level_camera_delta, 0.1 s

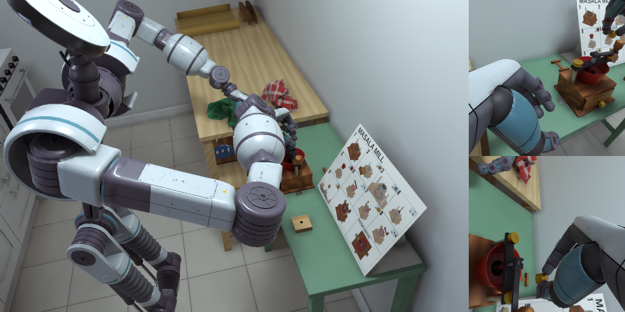R 115 888 1155, 49 86 -12, 36 -7 93, 4, tips 21 41 153, 24 75 155, 9 56 80. L -39 980 1378, -1 82 -57, -100 0 2, 34, tips 21 -31 153, 34 -85 155, 9 -85 154. Base. Camera 1111, -7 63 77, 99 11 0

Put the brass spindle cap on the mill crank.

R495518532501497500496t501510497i501491497m500500499 L500500500500500500499t500500500 B500500500
